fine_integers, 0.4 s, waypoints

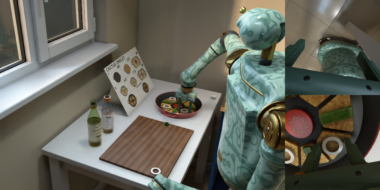R 222 -587 793, 0 0 -100, -93 36 0, 50. L 377 165 710, 0 0 -100, 0 -100 0, 110. Base. Camera 442 931 1662, 1 -89 -46, -100 -4 4
22160,-58712,79275,17748,-25899,28,4957,37680,16489,70953,-31412,1,8,11000,0,0,0

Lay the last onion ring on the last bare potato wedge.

22203,-58603,81118,17759,-25901,50,4957,37701,16500,70935,-31409,5,7,11000,12,13,3
